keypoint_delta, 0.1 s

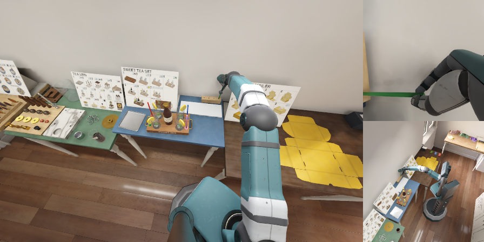R 307 610 698, 44 86 27, -44 -5 89, 0, tips 15 37 124, 16 55 125, 6 44 70. Base. Head 44 57. Camera 792, 0 84 54, 100 0 0

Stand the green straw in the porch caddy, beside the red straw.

R500500500t501510497i502489497m500500497 B500500500
